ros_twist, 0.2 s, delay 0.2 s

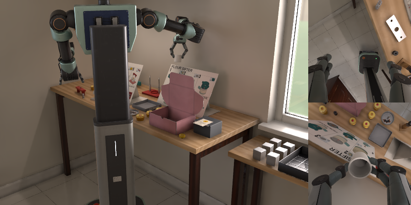R 394 -523 338, -17 14 -98, 45 89 5, 42, tips 0 -30 145, 12 30 146, -12 29 146. L 473 210 189, 0 0 -100, 0 -100 0, 126, tips 0 75 145, 12 -74 147, -12 -74 147. Base. Camera -1833 161 796, 92 -21 -32, -23 -97 -1

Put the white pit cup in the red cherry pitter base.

right_twist: {linear: {x: 0.002, y: 0.000, z: 0.000}, angular: {x: 0.00, y: 0.00, z: 0.00}}
right_gripper: {position: 0.027}
right_thumb: {thumb_x: 0.000, thumb_y: 0.000, thumb_z: 0.000}
right_index: {index_x: 0.000, index_y: 0.000, index_z: 0.000}
right_middle: {middle_x: 0.000, middle_y: 0.000, middle_z: 0.000}
left_twist: {linear: {x: 0.002, y: 0.002, z: -0.001}, angular: {x: 0.00, y: 0.00, z: 0.00}}
left_gripper: {position: 0.126}
left_thumb: {thumb_x: 0.000, thumb_y: 0.000, thumb_z: 0.000}
left_index: {index_x: 0.000, index_y: 0.000, index_z: 0.000}
left_middle: {middle_x: 0.000, middle_y: 0.000, middle_z: 0.000}
cmd_vel: {linear: {x: 0.049, y: 0.054}, angular: {z: 0.50}}
